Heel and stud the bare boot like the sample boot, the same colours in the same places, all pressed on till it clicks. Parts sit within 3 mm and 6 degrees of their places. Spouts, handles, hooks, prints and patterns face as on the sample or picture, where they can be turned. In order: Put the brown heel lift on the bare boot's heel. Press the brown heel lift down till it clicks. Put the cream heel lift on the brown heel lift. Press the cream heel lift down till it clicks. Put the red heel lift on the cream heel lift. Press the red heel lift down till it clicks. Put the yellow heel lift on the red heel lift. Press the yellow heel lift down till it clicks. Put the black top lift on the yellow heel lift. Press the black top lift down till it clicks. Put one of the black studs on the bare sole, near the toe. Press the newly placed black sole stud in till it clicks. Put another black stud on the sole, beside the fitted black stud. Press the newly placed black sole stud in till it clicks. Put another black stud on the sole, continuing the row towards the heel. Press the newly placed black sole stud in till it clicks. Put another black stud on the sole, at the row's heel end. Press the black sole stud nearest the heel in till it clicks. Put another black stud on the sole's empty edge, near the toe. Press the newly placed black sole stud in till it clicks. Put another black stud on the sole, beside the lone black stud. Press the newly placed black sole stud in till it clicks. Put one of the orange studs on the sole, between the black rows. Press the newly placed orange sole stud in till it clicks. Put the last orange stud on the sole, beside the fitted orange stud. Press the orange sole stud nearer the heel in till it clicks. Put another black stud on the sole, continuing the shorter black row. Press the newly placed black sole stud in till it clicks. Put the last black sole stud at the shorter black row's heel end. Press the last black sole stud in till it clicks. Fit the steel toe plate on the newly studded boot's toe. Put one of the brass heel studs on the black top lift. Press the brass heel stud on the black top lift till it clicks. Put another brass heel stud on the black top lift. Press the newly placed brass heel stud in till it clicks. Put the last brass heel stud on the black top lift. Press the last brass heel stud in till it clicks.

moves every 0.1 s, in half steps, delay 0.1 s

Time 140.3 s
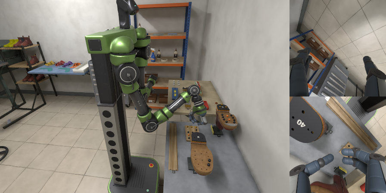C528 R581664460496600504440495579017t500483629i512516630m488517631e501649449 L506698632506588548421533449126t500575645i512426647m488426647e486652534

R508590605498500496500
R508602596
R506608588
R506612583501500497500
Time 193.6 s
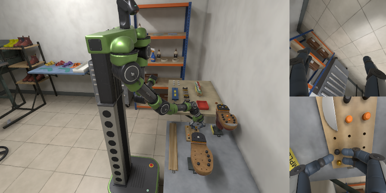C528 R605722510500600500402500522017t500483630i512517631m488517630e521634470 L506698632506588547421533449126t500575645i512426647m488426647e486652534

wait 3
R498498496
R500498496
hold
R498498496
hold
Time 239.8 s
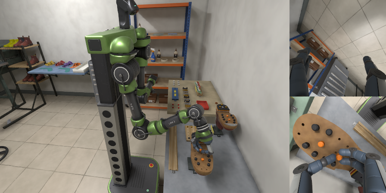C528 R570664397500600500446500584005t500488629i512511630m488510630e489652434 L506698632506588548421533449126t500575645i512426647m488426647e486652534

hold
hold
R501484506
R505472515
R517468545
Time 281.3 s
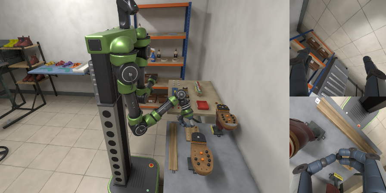C528 R563670458500600500440500580004t500488629i512510630m488509630e481653442 L506698632506588547421533449126t500575645i512426647m488426647e486652534

R473430382
R481452372
R489468364
R494484361
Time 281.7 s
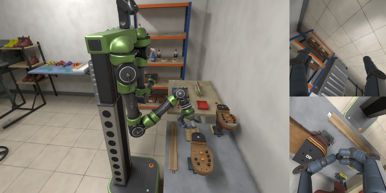C528 R560660438500600501440499580004t500488629i512510630m488509630e479653440 L506698632506588547421533449126t500575645i512426647m488426647e486652534

R498492359
R500498360
R502500364
R502502373
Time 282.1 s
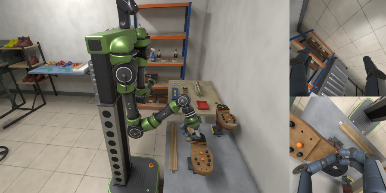C528 R560659415499600501440499580004t500488629i512510630m488509630e480653438 L506698632506588547421533449126t500575645i512426647m488426647e486652534

R501504386
R500508407
R499512428
R498518454
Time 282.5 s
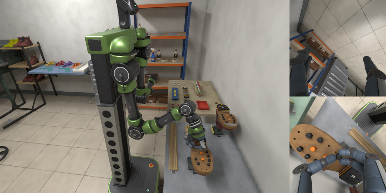C528 R561661398499600501440499580004t500488629i512510630m488509630e483653435 L506698632506588548421533449126t500575645i512426647m488426647e486652534

R498520477
R497516493
R497510499
hold
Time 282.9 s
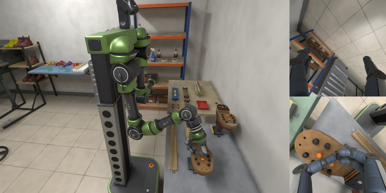C528 R561663395500600500440500580004t500488629i512510630m488509630e482653435 L506698632506588548421533449126t500575645i512426647m488426647e486652534

hold
hold
hold
hold
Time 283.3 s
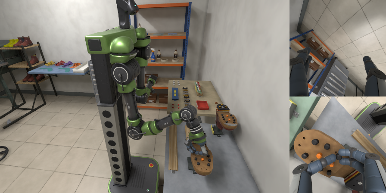C528 R561664395500600500440500580004t500488629i512510630m488509630e481653435 L506698632506588548421533449126t500575645i512426647m488426647e486652534

hold
hold
R498500501
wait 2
R500504496
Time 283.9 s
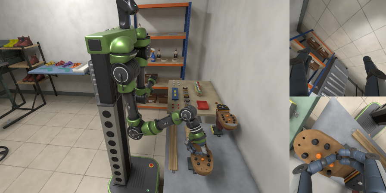C528 R561664395500600500440500580004t500488629i512510630m488509630e481653435 L506698632506588548421533449126t500575645i512426647m488426647e486652534

R502508490
R502510490
R499510494
R498508496
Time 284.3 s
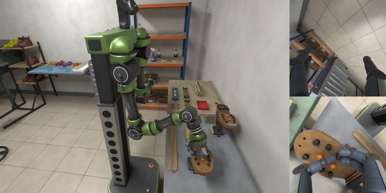C528 R561665394500600500440500580004t500488629i512510630m488509630e481653435 L506698632506588548421533449126t500575645i512426647m488426647e486652534

R497508499
R498506501
R498506501
hold
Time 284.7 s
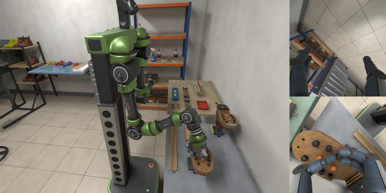C528 R561667394500600500440500580004t500488629i512510630m488509630e481653435 L506698632506588548421533449126t500575645i512426647m488426647e486652534

hold
hold
R496500500
hold
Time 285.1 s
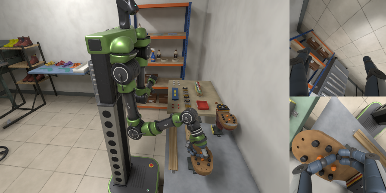C528 R561667394500600500440500580005t500488629i512510630m488509630e481653435 L506698632506588548421533449126t500575645i512426647m488426647e486652534

hold
R496502502t500501500m500499500
Rt500501500i500501500m500499500
Rt500498500i500502500m500502500
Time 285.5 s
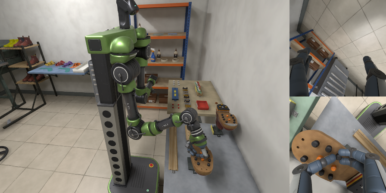C528 R561667394500600500440500580005t500488629i512510630m488509630e481653435 L506698632506588548421533449126t500575645i512426647m488426647e486652534

Rt500497500i500503500m500503500
Rt500495500i500504500m500505500
R497500499i500504500
R497496499t500496501m500503500
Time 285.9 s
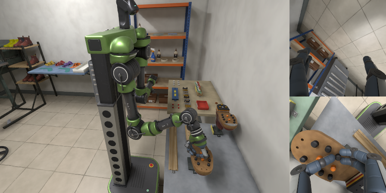C528 R561667394500600500440500580012t500485628i512513630m488513630e480653435 L506698632506588548421533449126t500575645i512426647m488426647e486652534

R497490499t500494501i500505500m500505500
R495476504509500505500t500492501i500505500m500506500
R491466513516500510500t500496501i500505500
R483468521524500517500t500499500
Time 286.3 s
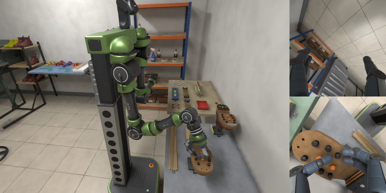C528 R561664394498600504440496580024t500478629i512518630m488519630e483653434 L506698632506588548421533449126t500575645i512426647m488426647e486652534

R480478527528500522500
R483492521525500519500t500501500
R490500511518500516500
R495508503
